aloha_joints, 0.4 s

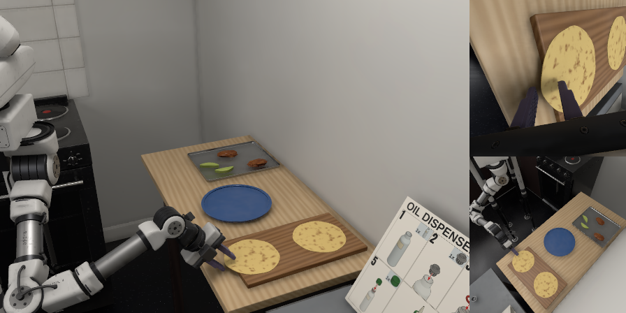R joints 91 58 -86 123 -121 69 -82, 730 -139 26, 62 21 -75, 72 24 66, 32. Torso joints 655. Base. Camera 660 -1192 863, 9 89 -44, 99 -10 -2
[1.592, 1.011, -1.498, 2.148, -2.118, 1.209, -1.434, 0.29, 0.655, 0.000, 0.000, 0.000]

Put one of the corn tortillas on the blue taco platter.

[1.584, 1.013, -1.493, 2.143, -2.116, 1.209, -1.432, 0.29, 0.655, 0.000, 0.000, 0.000]
